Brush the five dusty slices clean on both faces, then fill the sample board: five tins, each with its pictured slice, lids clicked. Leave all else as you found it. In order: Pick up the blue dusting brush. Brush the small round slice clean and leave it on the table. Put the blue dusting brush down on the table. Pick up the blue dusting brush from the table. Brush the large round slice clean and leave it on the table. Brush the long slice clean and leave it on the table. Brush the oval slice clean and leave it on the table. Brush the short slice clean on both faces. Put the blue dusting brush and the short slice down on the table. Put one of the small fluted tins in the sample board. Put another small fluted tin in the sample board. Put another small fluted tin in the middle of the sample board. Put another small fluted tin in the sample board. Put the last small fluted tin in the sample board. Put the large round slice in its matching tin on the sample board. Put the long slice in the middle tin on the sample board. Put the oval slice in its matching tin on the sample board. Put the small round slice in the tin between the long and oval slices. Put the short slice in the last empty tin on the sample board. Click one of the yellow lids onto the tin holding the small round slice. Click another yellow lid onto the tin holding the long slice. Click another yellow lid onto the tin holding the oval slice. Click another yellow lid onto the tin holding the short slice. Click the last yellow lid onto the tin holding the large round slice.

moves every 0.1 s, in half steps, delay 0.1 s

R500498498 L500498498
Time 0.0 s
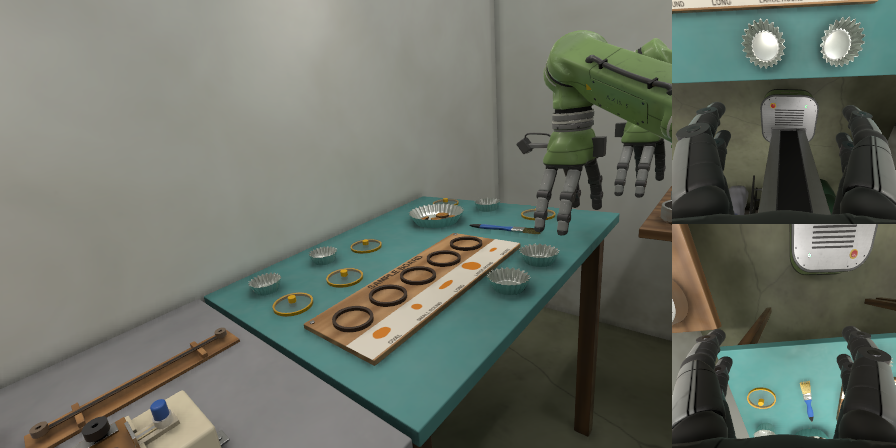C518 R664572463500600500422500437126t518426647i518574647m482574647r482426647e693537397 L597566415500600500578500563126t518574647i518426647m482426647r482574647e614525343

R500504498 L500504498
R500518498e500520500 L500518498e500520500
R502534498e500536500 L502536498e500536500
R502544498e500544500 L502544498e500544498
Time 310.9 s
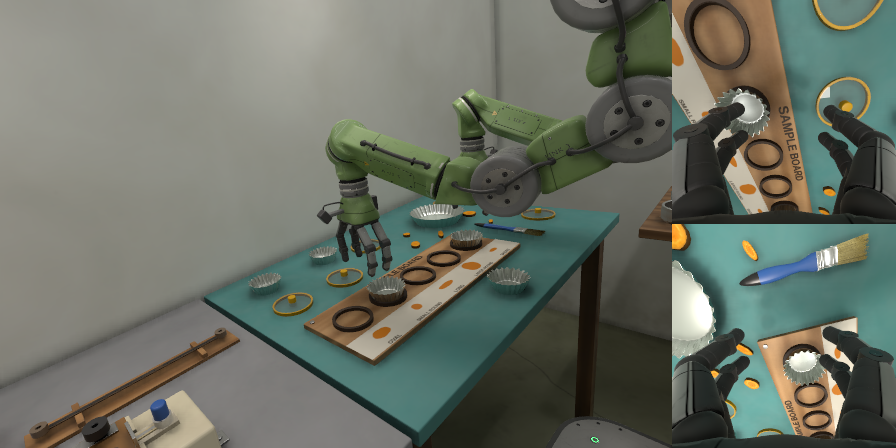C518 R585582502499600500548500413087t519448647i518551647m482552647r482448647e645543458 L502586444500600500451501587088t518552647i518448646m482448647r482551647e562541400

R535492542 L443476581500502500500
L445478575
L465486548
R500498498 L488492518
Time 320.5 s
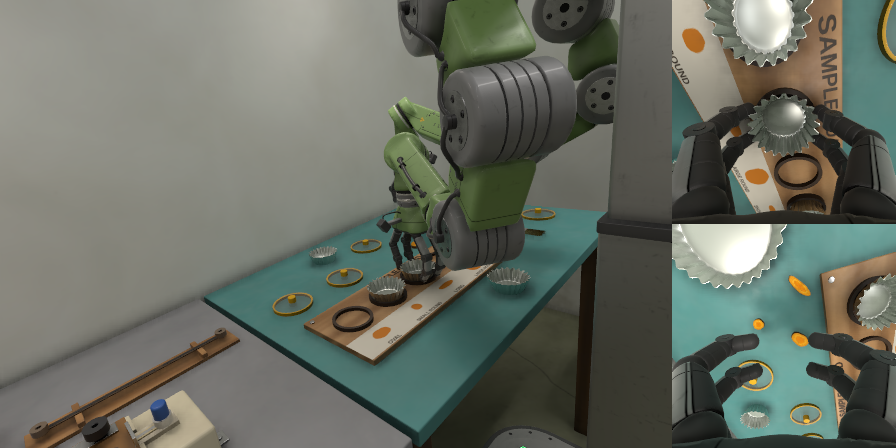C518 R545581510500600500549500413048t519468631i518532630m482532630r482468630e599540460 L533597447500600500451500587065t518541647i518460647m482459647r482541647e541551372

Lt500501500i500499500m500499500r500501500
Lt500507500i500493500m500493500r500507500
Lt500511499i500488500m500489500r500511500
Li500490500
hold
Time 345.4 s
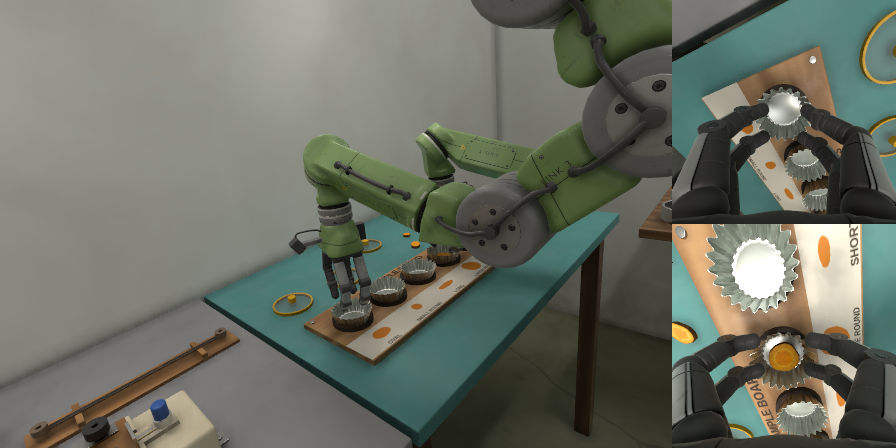C518 R556596467505600503549500413046t519468632i518530631m482531632r482469632e616548424 L494589412500600500467500595034t519526647i518475647m482475647r482525646e547543358

R502482500m500501500
R502458506500498500500
R506458532500480500500
R511480566500458500500
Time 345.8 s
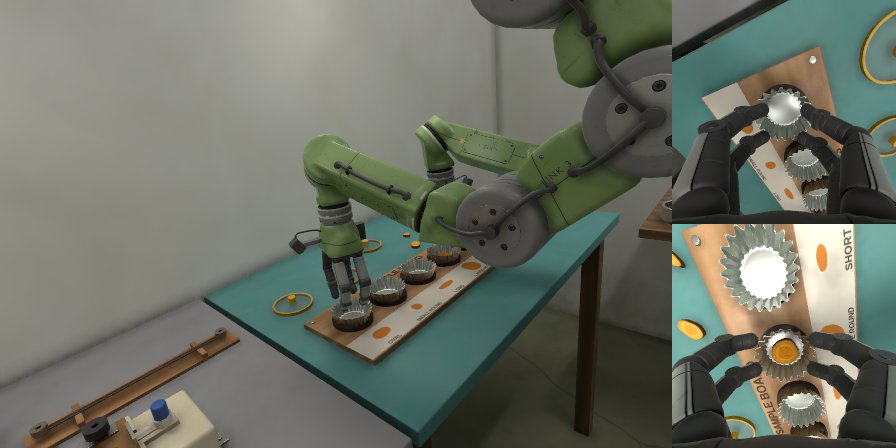C518 R556591468505600503551500414050t519467632i518533632m482533632r482467632e616546424 L494589411500600500467500595034t519526647i518475647m482475647r482525646e547543358

R515496588500444500500
R515500596500442500500
R517500598502440500500
R517500598502440500500
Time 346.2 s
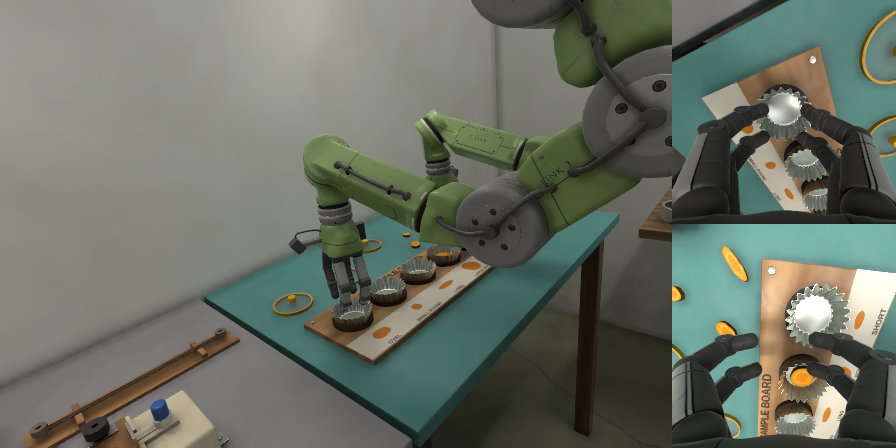C518 R559590486504600504580499440050t519467632i518533632m482533632r482467632e612543431 L494589412500600500467500595034t519526647i518475647m482475647r482525646e547543358

R517502596502440502500
R515502596502440502500
R515514588502454500500
R513526580502476500500
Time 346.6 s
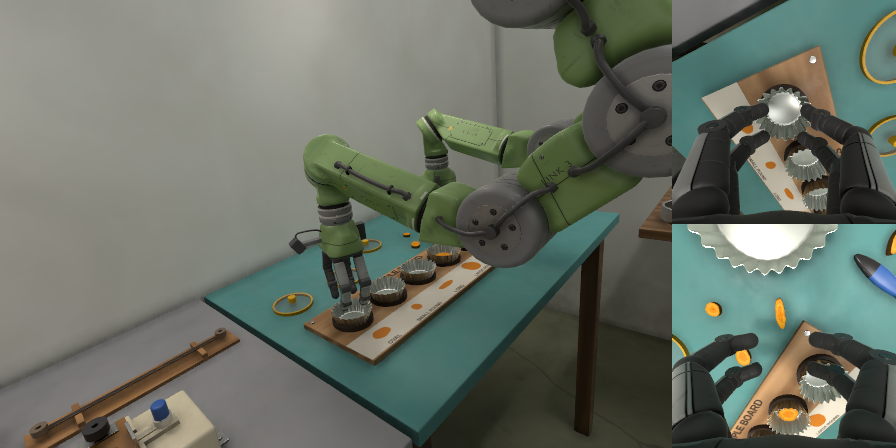C518 R562591507501600505598500478050t519467632i518533632m482533632r482467632e608540441 L494589411500600500467500595034t519526647i518475647m482475647r482525646e547543358

R509526556
R504514530502498502500
R502506508
hold
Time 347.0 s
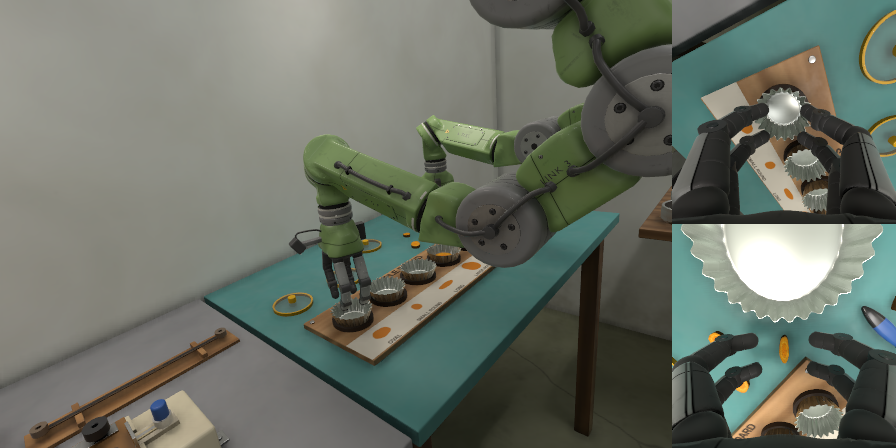C518 R563595517501600505599500485050t519467632i518533632m482533632r482467632e606538450 L494589412500600500467500595034t519526647i518475647m482475647r482525646e547543358

hold
R500498498
hold
hold
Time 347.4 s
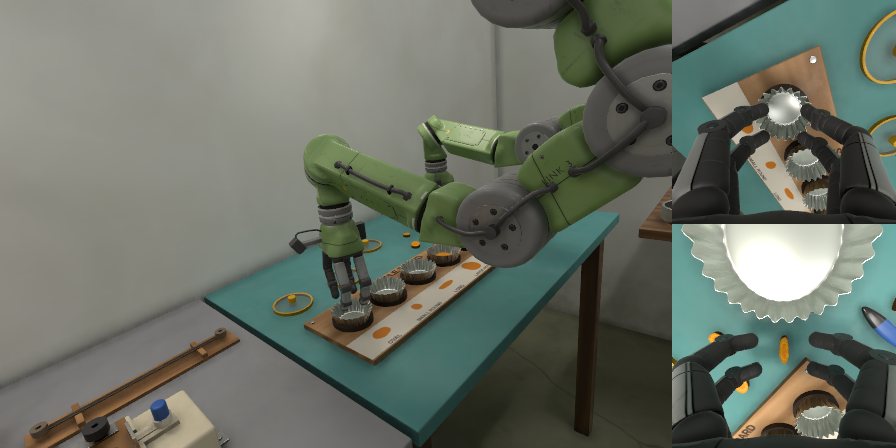C518 R563595517500600506599500485050t519467632i518533632m482533632r482467632e606539449 L494589411500600500467500595034t519526647i518475647m482475647r482525646e547543358

hold
R504498498
hold
hold
hold
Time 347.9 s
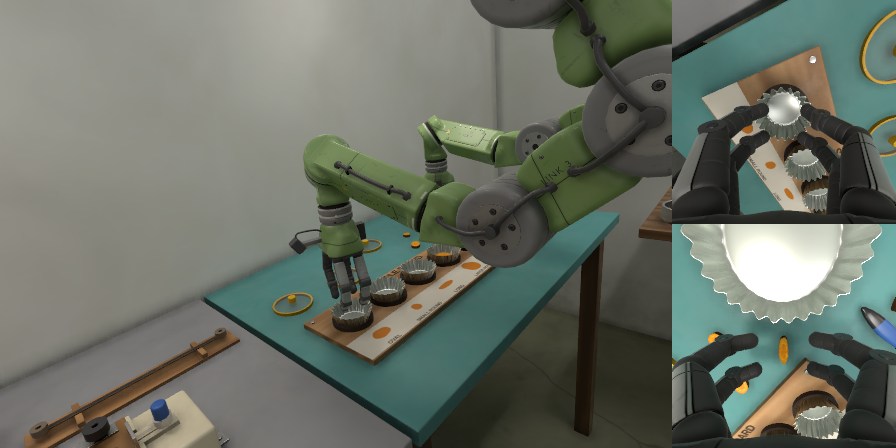C518 R564595517500600506599500485050t519467632i518533632m482533632r482467632e606539449 L494589412500600500467500595034t519526647i518475647m482475647r482525646e547543358

Rt500504499i500496499m500496499r500504499
Rt500510499i500491499m500490499r500509499
Rt500511499i500489499m500488499r500511499
Ri500494499m500494499r500506499
Rt500504499i500494499m500494499r500506499
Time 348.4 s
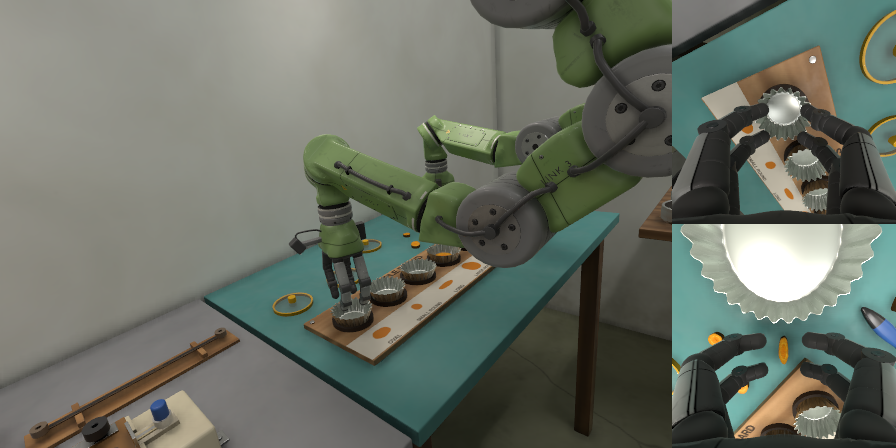C518 R564595517500600506599500485032t519477631i518524631m482524631r482476631e606539449 L494589412500600500467500595034t519526647i518475647m482475647r482525646e547543358

Rm500497500
hold
Rt500497500m500499500
Rt500500499i500495498m500495498r500505498
Rt500501500i500499500m500499500r500501500
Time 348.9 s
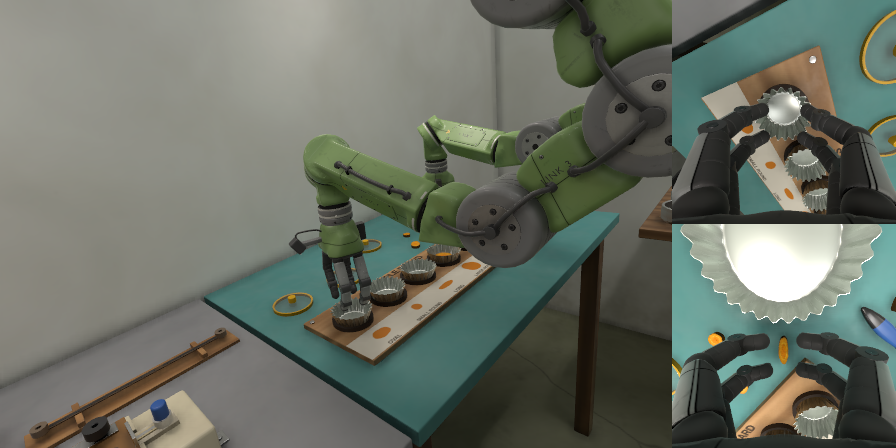C518 R564595517500600506599500485026t519478630i518520630m482520631r482480631e606539449 L494589412500600500467500595034t519526647i518475647m482475647r482525646e547543358

R500508498t500503499i500497499m500496499r500504499
R498538498500504498500t500501501i500502501m500502501r500498501
R498560498500506498500
R500552498
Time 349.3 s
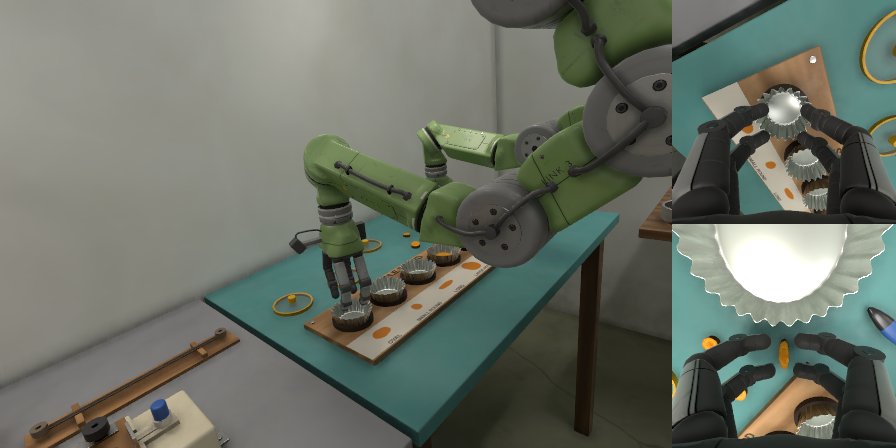C518 R564601517502600506599499483022t519480630i518518630m482518630r482482630e606540449 L494589411500600500467500595034t519526647i518475647m482475647r482525646e547543358

R502530498
R502512498
hold
hold
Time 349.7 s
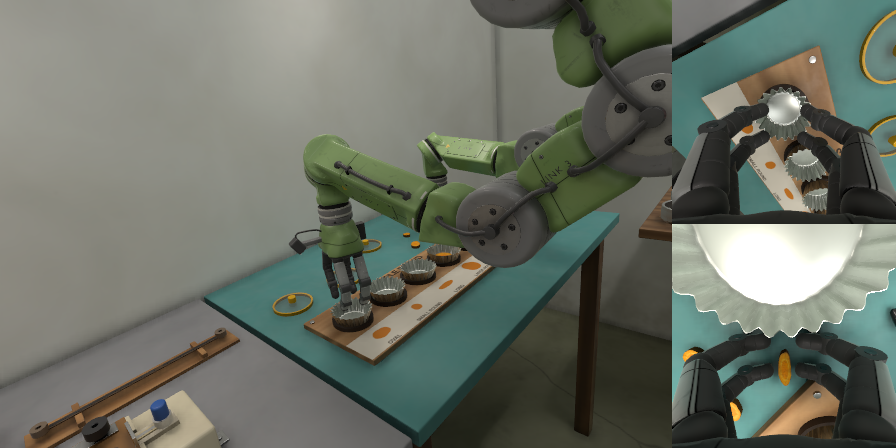C518 R563606517502600506598500482024t519480631i518520630m482520630r482480630e606542449 L494589412500600500467500595034t519526647i518475647m482475647r482525646e547543358

hold
R500502500t500505499i500496500m500496500r500503500
Rt500506499i500495500m500495500r500505500
Rt500505500
R502500498t500503500i500495500m500496500r500504500
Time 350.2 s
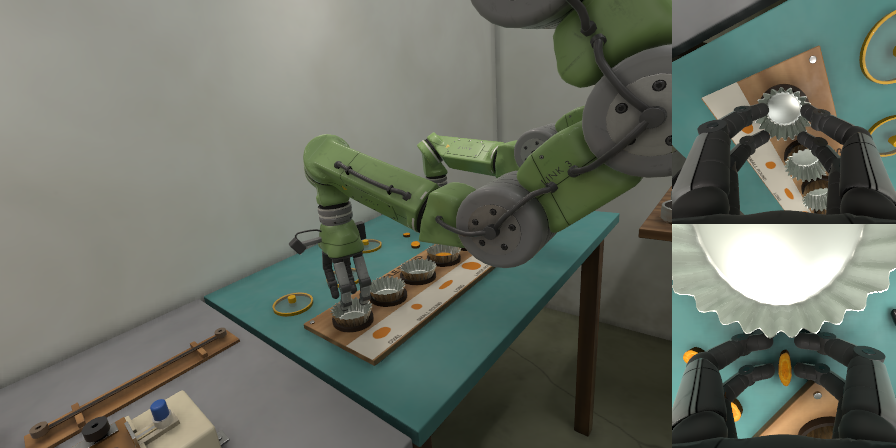C518 R563607517501600506598500482018t519483630i518517630m482517630r482483630e606542450 L494589411500600500467500595034t519526647i518475647m482475647r482525646e547543358

Rt500502501i500495501m500496501r500504501
Rt500503500i500495500m500496501r500504501
Rt500503500i500495500m500501501r500499501
Rt500504500i500494500m500501500
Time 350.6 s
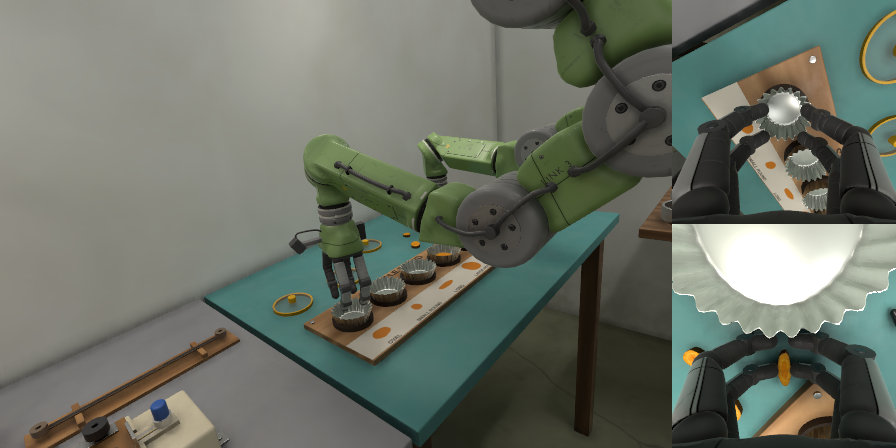C518 R563606517501600506598500482009t519487631i518512631m482514631r482486631e606542450 L494589412500600500467500595034t519526647i518475647m482475647r482525646e547543358

Rt500504500i500495500
R500500498t500504500i500495500r500499500
R500490498t500504500
R502476498t500504500
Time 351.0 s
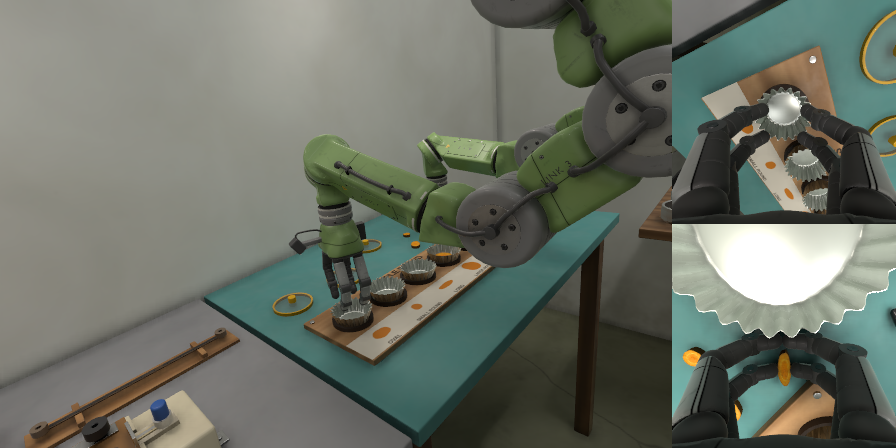C518 R563606517501600506598500482000t519492631i518506631m482514630r482485630e606542450 L494589412500600500467500595034t519526647i518475647m482475647r482525646e547543358

R500446498t500500499i500497498m500498499r500502499
R498424494t500501498i500495497m500496498r500505498
R490428474
R479450450m500496499r500504499
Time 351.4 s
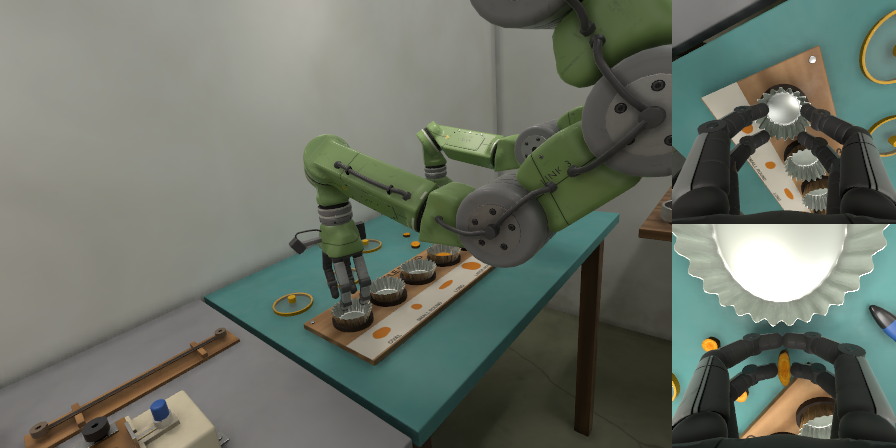C518 R563597517501600506598500482000t519492631i518505631m482514630r482486630e606540449 L494589412500600500467500595034t519526647i518475647m482475647r482525646e547543358

R467476426i500496498
R459492409
R457500401
R457498401500502500500
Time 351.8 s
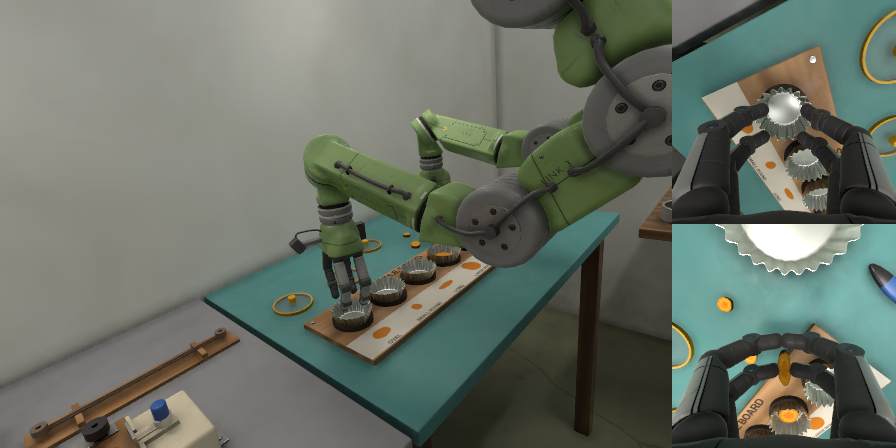C518 R557590503501600506598500482000t519492631i518505631m482513631r482486630e606540441 L494589412500600500467500595034t519526647i518475647m482475647r482525646e547543358

R457498401
R457500401
R457500401
R457500403i500497498
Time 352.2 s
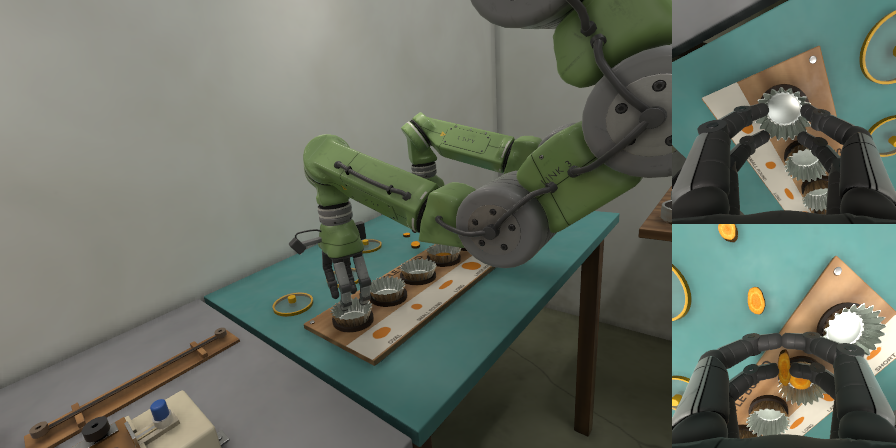C518 R548590482502600507598500481000t519492631i518504631m482513631r482486630e607542432 L494589411500600500467500595034t519526647i518475647m482475647r482525646e547543358

R457500401
R457500403t500501499
R461504410
R467512420
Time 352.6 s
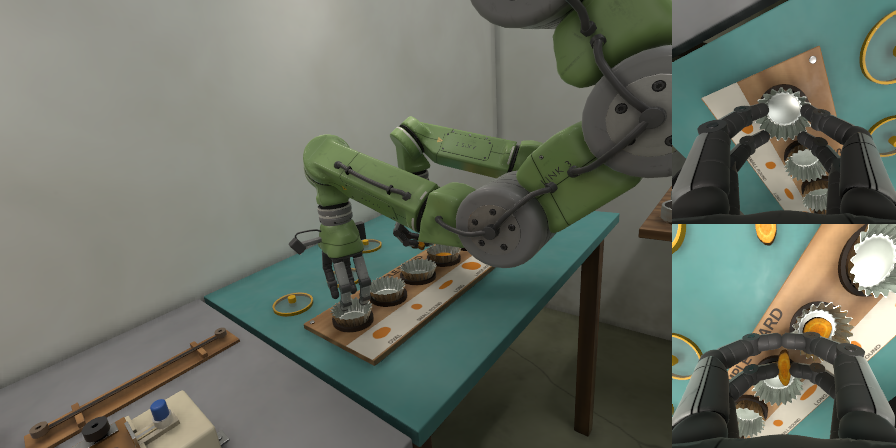C518 R538591462502600507598500481000t519492631i518505631m482513631r482486630e606543426 L494589411500600500467500595034t519526647i518475647m482475647r482525646e547543358

R481524452
R494530484
R502522498
R502508500
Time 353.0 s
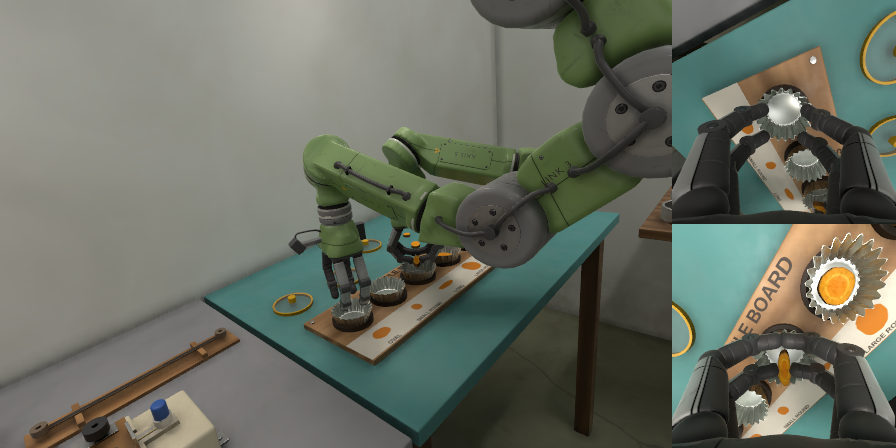C518 R534595451502600507598499481000t519492630i518504631m482513631r482486630e605545424 L494589411500600500467500595034t519526647i518475647m482475647r482525646e547543358

hold
hold
Rt500501499i500498499
Rt500497499i500504499m500500499r500500499
Rt500488502i500514500m500507500r500493500
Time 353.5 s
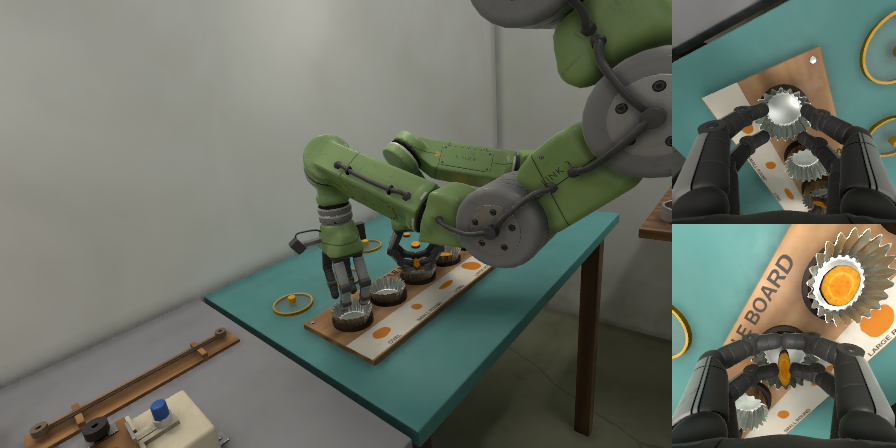C518 R534596451502600506598500481000t519491630i518504631m482513631r482486630e605545424 L494589411500600500467500595034t519526647i518475647m482475647r482525646e547543358

Rt500483502i500520500m500511500r500489500
Rt500486502i500518501m500511501
Rt500493500m500507500
Rt500498499i500504500m500503500
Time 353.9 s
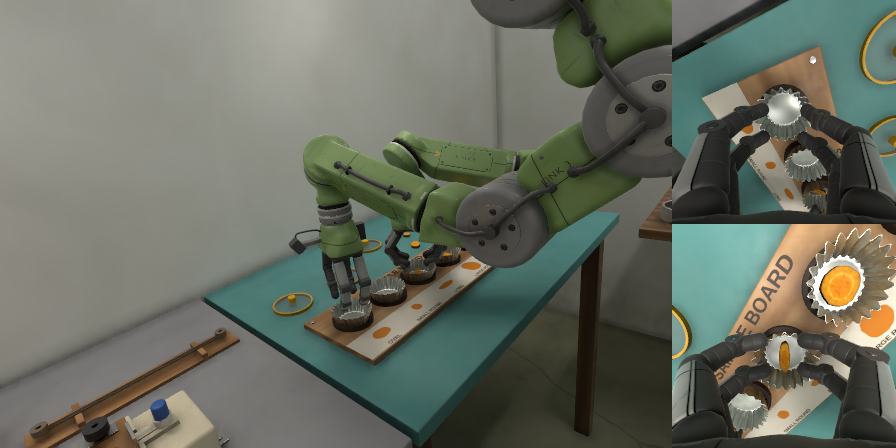C518 R534596451502600506598500481032t519475632i518523631m482523631r482477630e605545424 L494589411500600500467500595034t519526647i518475647m482475647r482525646e547543358

hold
Rt500501499
hold
R502494500
R502474504
R504454514
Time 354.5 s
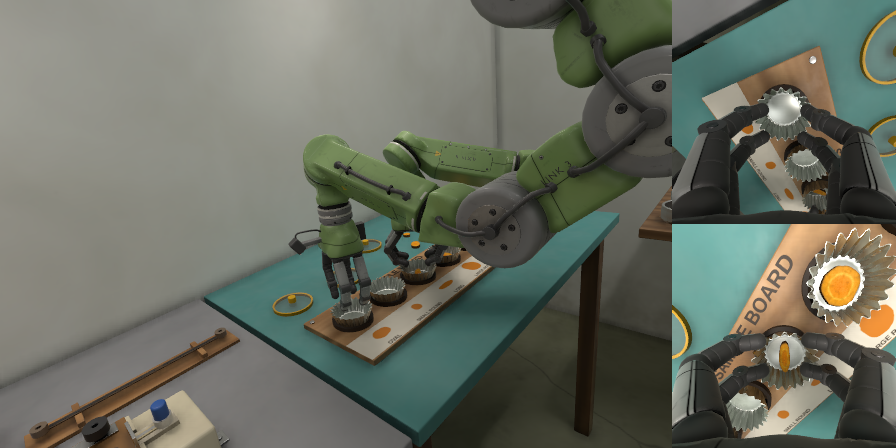C518 R534596451502600506598500481034t519475631i518525631m482525631r482475631e605545424 L494589411500600500467500595034t519526647i518475647m482475647r482525646e547543358

R509462546
R515486580500498500500
R519500600
R519502602500498500500
